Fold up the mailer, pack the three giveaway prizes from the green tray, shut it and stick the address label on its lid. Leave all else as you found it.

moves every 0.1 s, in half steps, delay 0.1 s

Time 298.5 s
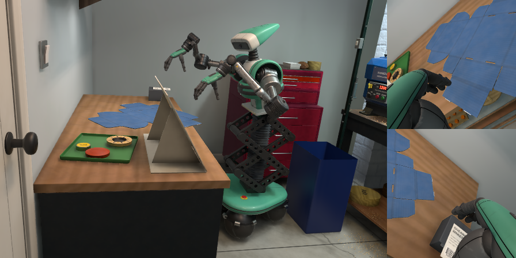C516 R476555782500600501402500482096t515488623i521606624m504606625r487607622l472604602e519546860 L523574673499600500598501519096t515512623i521394624m504394625r487393622l472396602e612578664

hold
R501492501e504486504 L501492501
R503474500e511458509 L503476500e501478501
R506454500500500503500e518432511 L503456500500500503500e506460503
R506444500e522424509 L504444502e507446502
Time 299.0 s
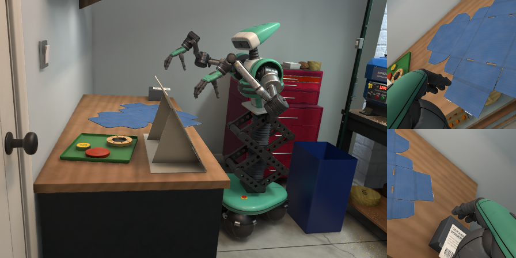C516 R477548782499600501402499481096t515488623i521606624m504606625r487607622l472604602e521538861 L523567673498600500598502519096t515512623i521394624m504394625r488393622l472396602e612574664

R504442502e522424507 L503442500e506440500
R499450501e520432504 L500450500e506442500
R494462500e517440504 L497462500e507448502
R494476500499500499500e515450505 L497474500500500497500e508458503
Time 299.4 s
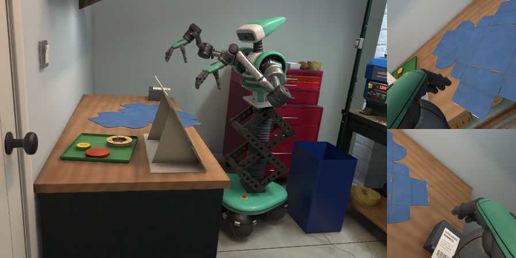C516 R477539782499600501402499481096t515488623i521606624m504606625r487607622l472604602e525523862 L524558673498600500598502519096t515512623i521394624m504394625r487393622l472396602e614562664

R497490500499500499500e510468505 L497490500e507474505
R499500501
hold
hold
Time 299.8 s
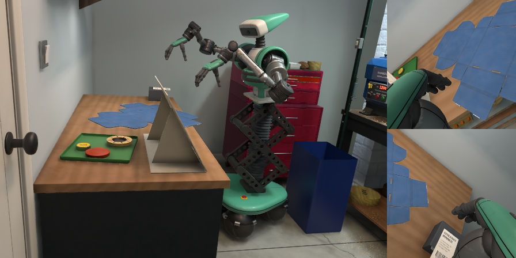C516 R476538782500600500402500481096t515488623i521606624m504606625r487607622l472604602e526519863 L523557673500600500598500519096t515512623i521394624m504394625r488393622l472396602e615558665

hold
hold
R503498500 B503505500
B510514501
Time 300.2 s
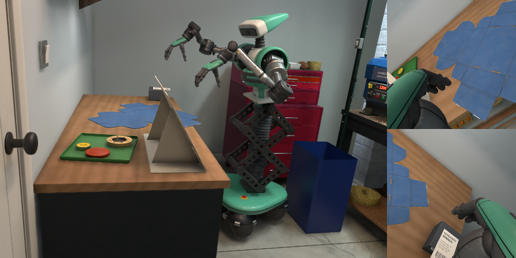C516 R476538782499600500402499481096t515488623i521606624m504606625r487607622l472604602e526519862 L523556673499600500598501519096t515512623i521394624m504394625r488393622l472396602e614558664

B518525501
B525535502
R493502487 B531544502
B535550503
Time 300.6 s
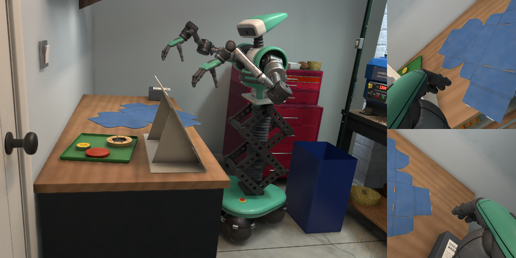C516 R468538763500600500402500481096t515488623i521606624m504606625r487607622l472604602e519520847 L515557654499600500598501520096t515512623i521394624m504394625r488393622l472396602e608558649

B537553502
B537553503
B537552503
B534548503
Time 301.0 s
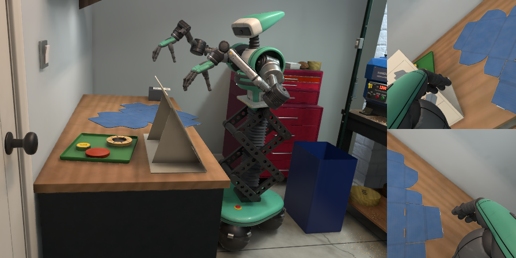C516 R457538737500600500402500480096t515488623i521606624m504606625r487607622l472604602e507519821 L506557629499600500598501521096t515512623i521394624m504394625r487393622l472396602e598558625

B530542502
B524534501
R504496507500500500500 B517525501
B509514501
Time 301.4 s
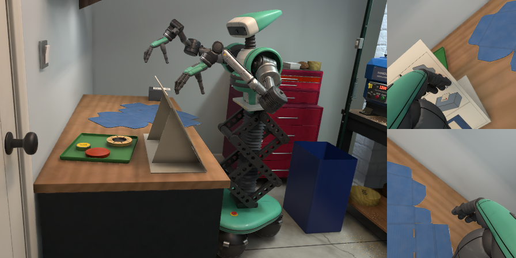C516 R451538722500600501402500480096t515488623i521606624m504606625r487607622l472604602e500519804 L500557614500600501598500521096t515512623i521394624m504394625r487393622l472396602e592558608

hold
hold
hold
hold
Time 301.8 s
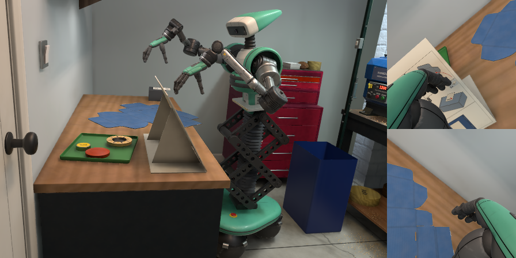C516 R451538722500600500402500480096t515488623i521606624m504606625r487607622l472604602e499519803 L500556614499600500598501521096t515512623i521394624m504394625r488393622l472396602e591558607

hold
hold
hold
hold
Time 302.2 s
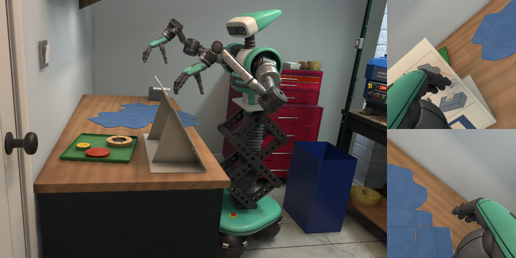C516 R451538721500600501402500480096t515488623i521606624m504606625r487607622l472604602e499519803 L500557613499600500598501521096t515512623i521394624m504394625r487393622l472396602e591558607

L493512542
L484526580
L480532600
L480530600
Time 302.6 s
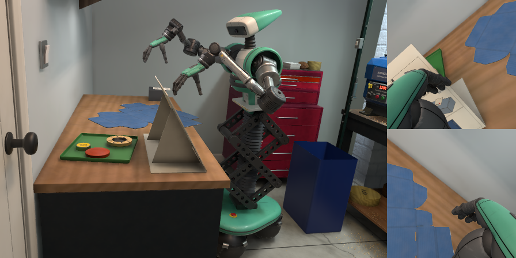C516 R451538721500600501402500480096t515488623i521606624m504606625r487607622l472604602e499519803 L497562629500600500598500521096t515512623i521394624m504394625r487393622l472396602e589559607

L480530600
L482532598
L482532598
L483532600500502500500
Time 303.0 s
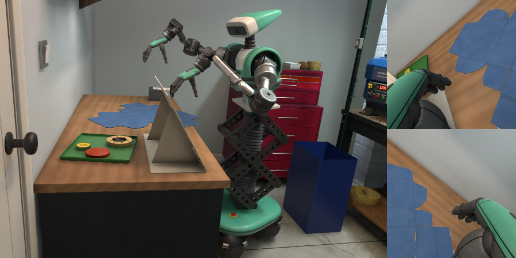C516 R451538721500600501402500480096t515488623i521606624m504606625r487607622l472604602e499519803 L493568647500600500598500521096t515512623i521394624m504394625r487393622l472396602e578563610

L480530600
L482528593
L489518559
L496506522
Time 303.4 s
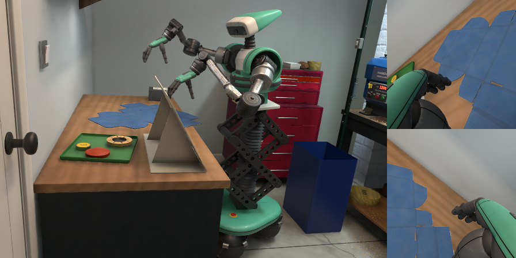C516 R451538722500600501402500480096t515488623i521606624m504606625r487607622l472604602e499519803 L490574665500600499598500521096t515512623i521394624m504394625r487393622l472396602e566569618

hold
hold
L501500499
hold
